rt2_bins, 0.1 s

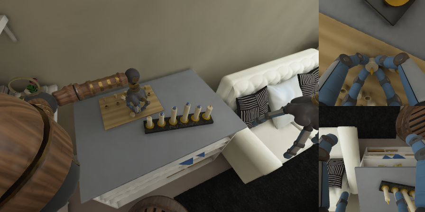R 584 -339 279, 1 -1 -100, 0 100 -1, 195, tips 0 -110 179, 109 0 179, 0 109 179, -109 0 179. L 628 396 33, 0 0 -100, -91 -42 0, 28, tips 0 24 179, 23 0 180, 0 -24 179, -24 0 180. Base. Head 22 50. Camera 108 29 806, 59 24 -77, 37 -93 0

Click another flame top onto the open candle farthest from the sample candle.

0 128 128 128 128 128 128 0 128 128 128 128 128 128 128 128 128 128 128 128 128 128 128 128 128 128 241 128 128 128 128 128 128 128 128 128 129 128 128 128 128 128 128 128
